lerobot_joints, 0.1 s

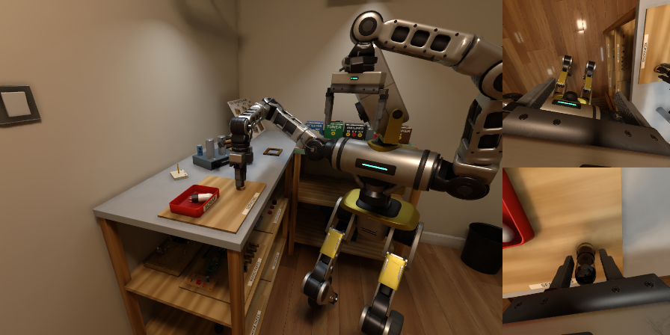R joints 11 118 -6 117 -63 83 -94, 321 -402 44, 1 0 -100, -91 -41 -1, 48. L joints 159 1 -107 68 -21 105 -113, 276 -43 301, 0 0 -100, 0 -100 0, 110. Torso joints 228. Base. Camera 879 150 408, -69 -62 -37, -66 75 -1
{"right_j1.pos": 10.7, "right_j2.pos": 117.6, "right_j3.pos": -6.0, "right_j4.pos": 116.6, "right_j5.pos": -63.4, "right_j6.pos": 82.7, "right_j7.pos": -93.5, "right_grip.pos": 43, "left_j1.pos": 159.1, "left_j2.pos": 0.5, "left_j3.pos": -106.6, "left_j4.pos": 68.5, "left_j5.pos": -20.8, "left_j6.pos": 104.7, "left_j7.pos": -113.3, "left_grip.pos": 100, "t1.pos": 227.7, "forward.pos": 0.0, "left.pos": 0.0, "turn_left.pos": 0.0}

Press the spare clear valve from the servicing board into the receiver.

{"right_j1.pos": 10.7, "right_j2.pos": 117.5, "right_j3.pos": -6.3, "right_j4.pos": 116.7, "right_j5.pos": -63.7, "right_j6.pos": 82.4, "right_j7.pos": -93.4, "right_grip.pos": 43, "left_j1.pos": 159.1, "left_j2.pos": 0.5, "left_j3.pos": -106.6, "left_j4.pos": 68.5, "left_j5.pos": -20.8, "left_j6.pos": 104.7, "left_j7.pos": -113.3, "left_grip.pos": 100, "t1.pos": 227.7, "forward.pos": 0.1, "left.pos": 0.0, "turn_left.pos": 0.0}
